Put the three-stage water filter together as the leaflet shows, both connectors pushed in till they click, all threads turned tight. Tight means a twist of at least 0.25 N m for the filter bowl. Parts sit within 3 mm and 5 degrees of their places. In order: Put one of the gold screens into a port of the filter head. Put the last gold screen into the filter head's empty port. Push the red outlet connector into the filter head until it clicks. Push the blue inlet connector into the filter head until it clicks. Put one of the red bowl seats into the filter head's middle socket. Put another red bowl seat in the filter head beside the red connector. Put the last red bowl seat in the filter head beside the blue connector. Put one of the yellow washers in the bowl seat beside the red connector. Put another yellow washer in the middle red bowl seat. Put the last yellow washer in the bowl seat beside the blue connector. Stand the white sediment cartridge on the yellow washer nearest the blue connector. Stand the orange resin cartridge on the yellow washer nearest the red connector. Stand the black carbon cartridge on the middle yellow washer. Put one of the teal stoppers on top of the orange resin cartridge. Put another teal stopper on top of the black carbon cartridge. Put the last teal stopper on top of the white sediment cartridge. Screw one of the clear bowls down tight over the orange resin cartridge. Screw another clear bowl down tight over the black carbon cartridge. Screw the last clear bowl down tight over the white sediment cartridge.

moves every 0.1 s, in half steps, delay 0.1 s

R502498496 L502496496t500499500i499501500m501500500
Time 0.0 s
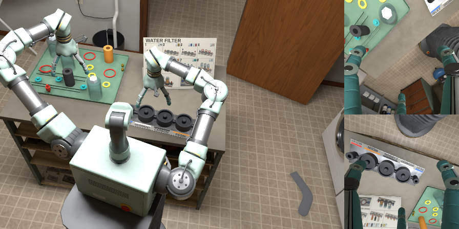C551 R504761485500600500406500534142t500418647i571541647m429541647e563711448 L409744509500600500594500466142t500582647i571459647m429459647e371685449

R512496498 Lt500491500i492505500m508505500
R528494499 Lt500488500i490506500m510506500
R555490500 Lt500489500i490505500m510506500
R582488501 Lt500492500i490505500m509505500
R606486504 Lt500494500i490505500m510506500
R623482505 Lt500495500i491506500m510505500
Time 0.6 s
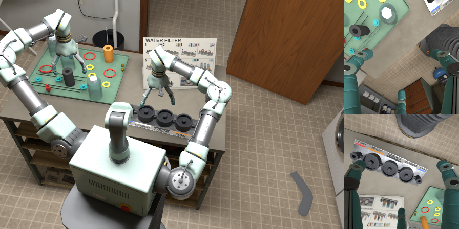C551 R510761486500600500406500534142t500418647i571541647m429541647e568710445 L409743509500600500594500466119t500568647i558466647m442466647e371685449

R634480506 Lt500495500i491506500m510505500
R640480507 L500498497t500493500i490506500m510506500
R641480506 Lt500492500i490506500m510506500
R641482506 Lt500491500i490506500m510506500
R641480506 Lt500492500i490506500m510506500
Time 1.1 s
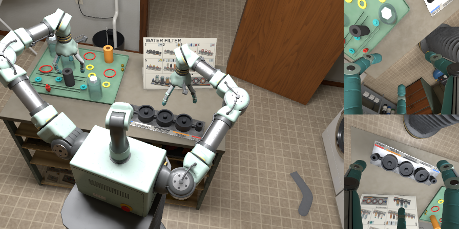C551 R536758488500600500406500534142t500418647i571541647m429541647e583708436 L409743509500600500594500466089t500558647i543475647m457475647e371685449

R641480506502500499500 Lt500492500i489506500m510506500
R641480506 Lt500491500i489506500m511506500
R640480507 Lt500489500i489506500m511506500
R641480508 Lt500488500i489506500m511507500
R643482507 Lt500487500i495503500m505503500
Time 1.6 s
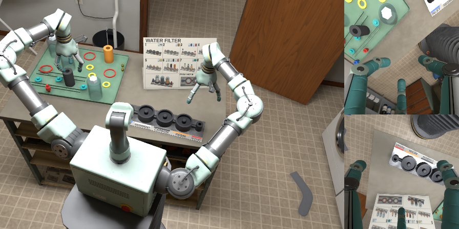C551 R563754490500600500406500534142t500418647i571541647m429541647e592706426 L409744509500600500594500466055t500543647i528484647m472484647e371685449

R634482506 Lt500487499i495503499m504503499
R622484504 Lt500490499i498501499m502501499
R598486503 Lt500493497i487507495m513507495
R574488500 Lt500497500i499501500m501501500
R547492499 Lt500494498i493504497m506504497
